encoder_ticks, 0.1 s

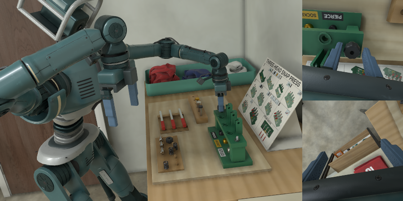R joints 129 57 -100 108 -62 105 -127, 383 -260 410, 0 0 -100, 0 100 0, 110. L joints 75 59 -81 86 83 -85 42, 498 367 140, 0 0 -100, -25 97 0, 41. Torso joints 422. Base. Camera 763 -889 735, -40 83 -39, 92 38 -12
3517,2698,909,3278,1337,3243,601,110,2902,2718,1124,3028,2987,1077,2521,41,422,0,0,2048

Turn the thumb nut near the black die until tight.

3516,2698,909,3279,1336,3242,601,110,2903,2717,1120,3027,2987,1079,2835,41,423,0,0,2048
